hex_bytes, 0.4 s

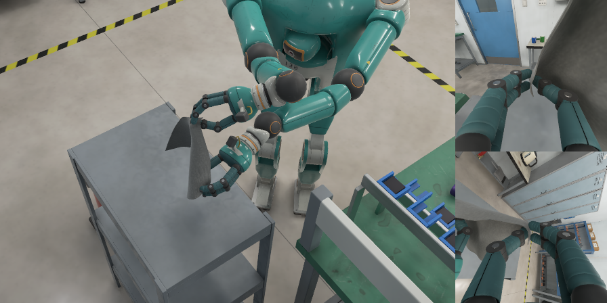R -66 935 857, -93 36 -10, -38 -88 29, 0, tips 0 -9 148, 12 3 146, -12 5 146. L -49 1089 768, -69 23 -68, -69 8 72, 0, tips 0 9 147, 12 -6 148, -12 -7 148. Camera 2152, 1 78 63, 100 -1 0

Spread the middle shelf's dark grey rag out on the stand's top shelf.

7507E28F28069516E1FFF80080080080080080080080080081A7E482D7D9814AB4FF4800800800800800800800800800
